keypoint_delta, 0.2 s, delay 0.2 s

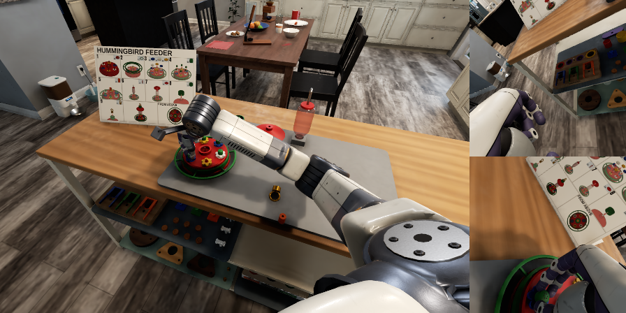R -142 470 509, 0 100 0, -51 0 86, 9, tips 15 34 124, 24 58 125, 6 59 125, -10 42 56, -22 42 51. L -503 470 69, -1 100 9, 14 9 -99, 23, tips 17 -20 106, 16 -73 108, 6 -44 74, -10 -40 66, -21 -39 59. Base. Head -33 44. Camera 546, 0 69 72, 100 0 0

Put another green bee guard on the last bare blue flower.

R500494500503500496497500506t500497500i499503500m500503500r500500500l501499501 L500500500501500495499500504t500500500i500500500m500500500l500500500 B500500500
